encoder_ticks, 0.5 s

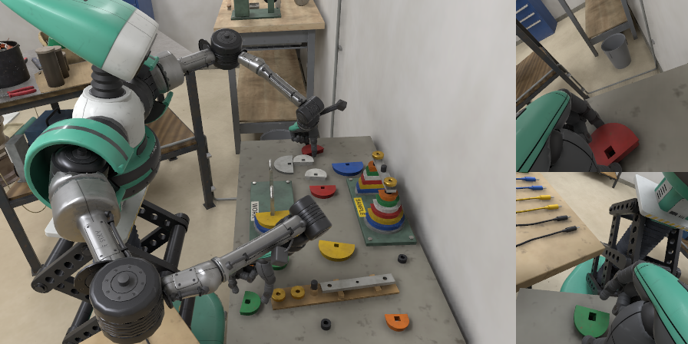R joints 79 63 -73 102 110 -115 -108, 370 -297 863, -9 -18 -98, -92 40 1, 32, tips 15 14 124, 15 79 125, 6 43 75, -10 40 66, -21 39 59. L joints 113 41 -121 90 76 -97 156, 553 311 835, 15 3 -99, 25 -97 1, 29, tips 15 -16 125, 15 -76 126, 6 -43 74, -10 -41 66, -22 -39 59. Torso joints 197. Base. Camera 423 -851 1531, -3 83 -56, 100 1 -5
2942,2764,1214,3212,3299,739,818,32,15,14,124,15,79,125,6,43,75,-10,40,66,-21,39,59,3329,2513,675,3069,2908,950,3818,29,15,-16,125,15,-76,126,6,-43,74,-10,-41,66,-22,-39,59,197,0,0,2048

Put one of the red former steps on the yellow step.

2940,2764,1212,3211,3297,742,816,32,15,14,124,15,79,125,6,43,74,-10,40,66,-21,39,59,3392,2522,682,3136,2924,917,3793,11,16,-30,122,16,-62,123,6,-43,70,-10,-41,62,-21,-39,56,199,0,0,2048
